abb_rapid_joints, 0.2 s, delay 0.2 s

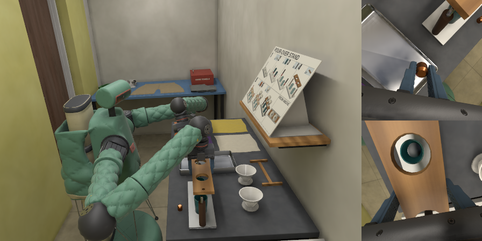R joints -30 96 58 124 110 -109 -44, 511 -495 998, 1 0 -100, 100 -7 1, 79. L joints 95 10 -67 122 -93 91 -129, 482 -219 993, 20 -37 -91, -88 -47 0, 21. Torso joints 419. Base. Camera 398 -1450 1626, 4 93 -38, 100 -6 -6
T_ROB_R: MoveAbsJ [-30.1,96.1,58.0,124.3,109.9,-108.9,-44.1], vmax, fine, tool0;
T_ROB_R: g_MoveTo 79.4;
T_ROB_L: MoveAbsJ [95.1,10.5,-67.3,122.3,-92.7,91.4,-129.5], vmax, fine, tool0;
T_ROB_L: g_MoveTo 20.9;
Set_torso [418.7];
Set_base [0.0,0.0,0.0];

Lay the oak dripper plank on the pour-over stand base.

T_ROB_R: MoveAbsJ [-29.9,95.1,57.8,125.3,109.9,-109.4,-43.7], vmax, fine, tool0;
T_ROB_R: g_MoveTo 69.4;
T_ROB_L: g_MoveTo 0.4;
Set_base [0.1,-0.1,0.0];
